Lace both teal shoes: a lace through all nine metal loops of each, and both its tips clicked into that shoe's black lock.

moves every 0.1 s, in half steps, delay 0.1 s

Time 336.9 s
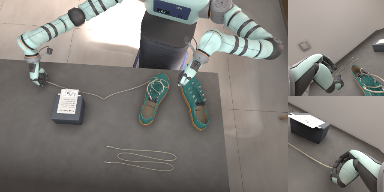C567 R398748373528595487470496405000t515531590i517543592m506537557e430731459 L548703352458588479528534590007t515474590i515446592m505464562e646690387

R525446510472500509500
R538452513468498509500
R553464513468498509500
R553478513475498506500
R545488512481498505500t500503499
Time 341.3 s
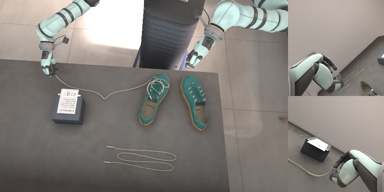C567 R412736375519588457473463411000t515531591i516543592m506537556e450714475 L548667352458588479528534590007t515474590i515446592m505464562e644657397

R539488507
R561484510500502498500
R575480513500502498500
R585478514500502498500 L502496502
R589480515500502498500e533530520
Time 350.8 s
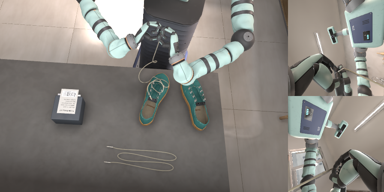C567 R532686401599512495513413547000t515531591i517543592m506537556e450689451 L528684399425516565479587455000t515469589i516458590m505464559e615686394

R485496504t500497500i500503500 Lt500497499i500503499m500500497
R473492504t500494500i499509500m500500503 Lt500498499i499502499
R469492505t500496500m500499504 Li500502499m500500498
R469496505502502500500i499506500m500500505 L502498502500498498500m500499498
R477502502507510505500i499502500 L502504498504490490500t501496499i501503499m500499499
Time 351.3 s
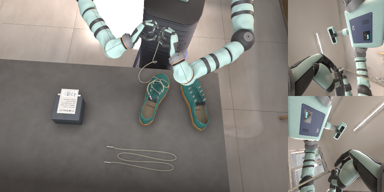C567 R526686401599511495512413547006t515525591i516552592m506536559e447688454 L528684399425516565479587455000t515469590i516458591m505463555e616686394

R484506499514520511500e471484528 L501508494509480483500e535496500
R488508498520526512500 L501510494512474480500
R488508498520526514500 L501512494512472480500t500495498i500504497m500500499
R488508498520526514500m499500501 L501512492512472480500i500505497
R488510498520526514500 L502512490512472478500t501494497i501506496
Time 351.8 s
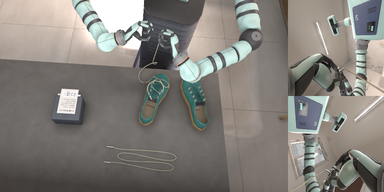C567 R521689400595523478529409529007t515525591i515553592m506537562e438683463 L527688396417524550503592461000t515469590i516458592m505463554e628686395

R488510498520526514500 L501514492512472478500
R488508498518528513500 L501512492512472480500t501493497i501507496
R488508498518528513500 L501512492510472479500
R489510496520526512500 L499512492510474479500t501492496i501508495m500500499
R489510496520526512500 L499512494512474478500
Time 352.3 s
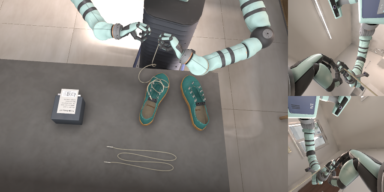C567 R517693398583541461545411502007t515525591i515553592m505537562e432678473 L527693393412537530531592476000t515469591i518458592m505463553e638684398

R489508496520526514500 L499512492512472478500
R489508496520526514500 L499512492512472480500t502492496
R489508496518528513500 L499510492512472480500
R489508496518528513500 L499510492510472477500
R489510496520526514500 L497512491512472480500
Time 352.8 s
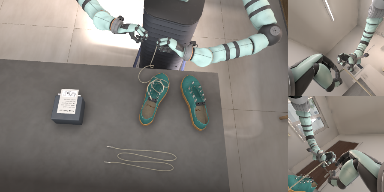C567 R513697396565558451552419473007t515525591i515553592m505537562e429674479 L526697389416553513553585497000t515468590i516458592m505463553e644682400

R489510496520526512500 L498512489513472482500
R491508494520528512500 L498512489513472482500
R489512494519530507500 L498514489515470484500
R487514494518530499500 L498514489514468488500
R485512493517530495500 L497514491514468488500
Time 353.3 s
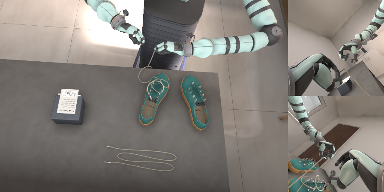C567 R509701393547573450547431444007t515525591i515553592m505537562e429679482 L526702385424565499563574525000t515468590i516458592m505463553e645690403

R485512493515530492500 L498514489516470489500
R485514493515532492500 L496516489516470489500
R485514493515532492500 L496514489516468489500
R485514493514532492500 L496514487516468489500
R487514494514532492500 L498516489516468489500
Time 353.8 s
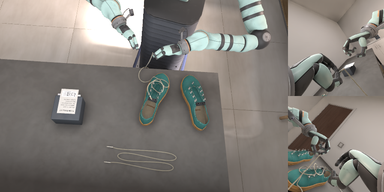C567 R504706391538578449523439424007t515525591i515553592m505537562e433693485 L525707382434574490559560554000t515468590i516458592m505463553e640701406

R487514494516532491500 L498514489516468489500
R487514492516532491500 L496514489514470488500
R485514491515532492500 L496514487514470488500
R485514491515530492500 L496514487516468489500
R487512492515530492500 L496514489516470489500
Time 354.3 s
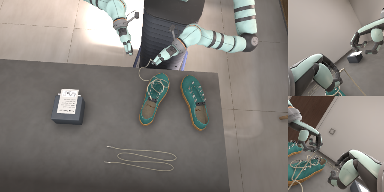C567 R499711389530582452493451413007t515525591i515553592m505537562e438703482 L524712378446583485546544577000t515469591i516458592m505463553e629708407

R487512494515532492500 L495512491514474488500
R487512494515530492500 L499504496507484493500
R487512494513526494500 L500498498
R494504497509516497500 L502498500
R500498500502506500500
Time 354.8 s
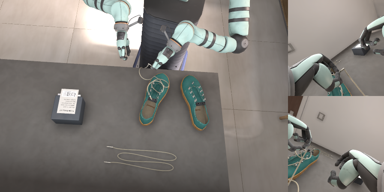C567 R495715387524586456468464412007t515525591i515553592m505537562e443707478 L523715376453587484535534587000t515469591i516458592m505463553e623710407

hold
R502498502
hold
hold
hold
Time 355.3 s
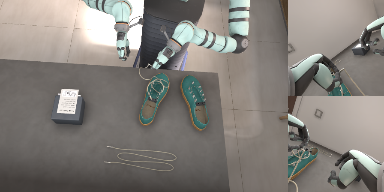C567 R495715387523587456466465413007t515525591i515553592m505537562e444708478 L523715376453587484535535587000t515469591i516458592m505463553e623710407

hold
R502490502495500503500 L487500502507498495500
R504484503491502507500 L471506503514498492500
R505490497486502508500 L455512502520498491500e443484486
R508500489486502508500 L445514503524498488500e432478484
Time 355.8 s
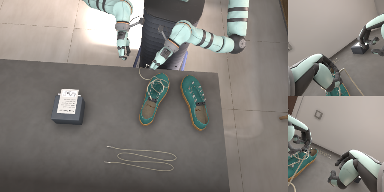C567 R495714387521586453466461414007t515525591i515553592m505537562e444709478 L520716376456589488536529589000t515469591i516458592m505463553e618709406

R511512484489502506500 L443514502527498486500e427478490
R511520482491500507500 L447512503526498488500e428478494
R511516486493500505500 L457510503520498491500e441480498
R510510491495500503500 L469506503514498492500
R507504497 L485500504507498497500
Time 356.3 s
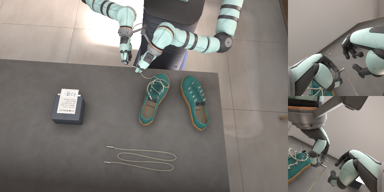C567 R497717381515582445468451419007t515525591i515553592m505537562e448713476 L505722377467594510535502594000t515469591i516458592m505463553e598703404

hold
hold
L504498501500500500500
hold
hold
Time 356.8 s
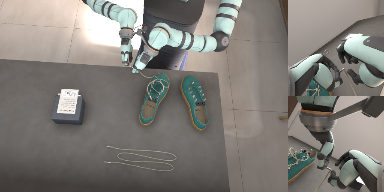C567 R498718381515582444468450419007t515525591i515553592m505537562e448713477 L504722377468594512535500594000t515469591i516458592m505463553e597703404

hold
hold
hold
hold
R495490507 L512484502487502496500
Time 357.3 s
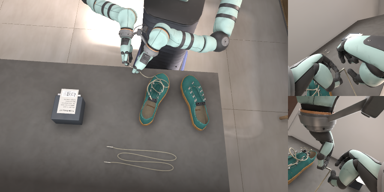C567 R498718381515582444468450419007t515525591i515553592m505537562e448713477 L504722377468594512535500594000t515469591i516458592m505463553e597703404

R489482514 L520474503475504490500
R484476522 L523470506469504489500
R480474525 L525468506466504488500
R484476522 L525468506466506486500
R489480516498500498500 L526470504468506486500
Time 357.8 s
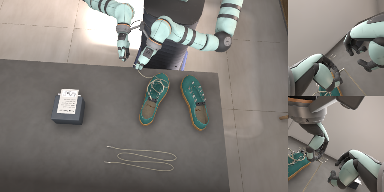C567 R493713386515582444468450419007t515525591i515553592m505537562e444710481 L509715377477597488539520590000t515469591i516458592m505463553e600701402

R499484508498496486500 L528472505468504486500
R510484504500492474500 L528474505466504486500
R516484501501490468500 L526478504466504486500e516486491
R518482499502490466500 L526480504468504486500
R521484497502490464500 L528482505468504486500
